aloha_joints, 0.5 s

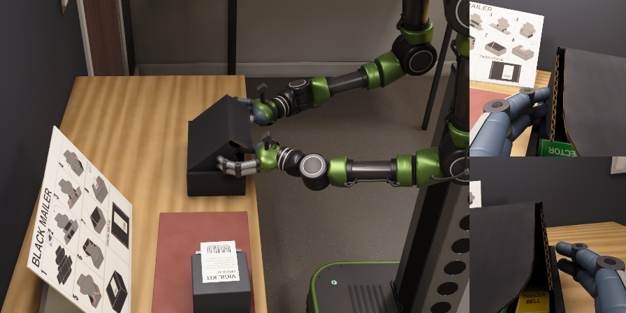R joints -9 -17 95 103 -32 -15, 553 -112 1007, 100 0 -7, 0 -100 0, 21, tips 0 -20 145, 12 18 147, -12 19 146. L joints -14 -16 94 116 -26 -23, 556 96 1008, 100 5 -7, 5 -100 7, 0, tips 0 10 143, 12 -4 143, -12 -4 145. Torso joints 758. Base. Camera 573 1297 1974, -3 -78 -62, -100 3 1
[-0.252, -0.281, 1.635, 2.026, -0.447, -0.404, 0.00, 0.000, 0.010, 0.143, 0.012, -0.004, 0.143, -0.012, -0.004, 0.145, -0.152, -0.299, 1.662, 1.804, -0.564, -0.261, 0.17, 0.000, -0.020, 0.145, 0.012, 0.018, 0.147, -0.012, 0.019, 0.146, 0.758, 0.000, 0.000, 0.000]

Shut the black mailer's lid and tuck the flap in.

[-0.252, -0.278, 1.629, 2.016, -0.448, -0.394, 0.00, 0.000, -0.009, 0.133, 0.012, 0.008, 0.139, -0.012, 0.011, 0.137, -0.012, -0.502, 1.880, 1.644, -0.706, -0.103, 0.15, 0.000, -0.019, 0.145, 0.012, 0.017, 0.147, -0.012, 0.018, 0.146, 0.758, 0.000, 0.000, 0.000]
